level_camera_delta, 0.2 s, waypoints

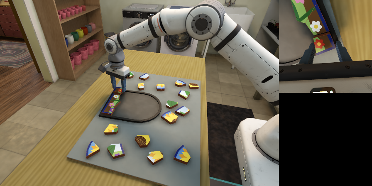R -106 491 702, 0 100 0, -84 0 55, 50. Camera 539, 0 60 80, 100 1 0

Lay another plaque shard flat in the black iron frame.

R500505497500500500495
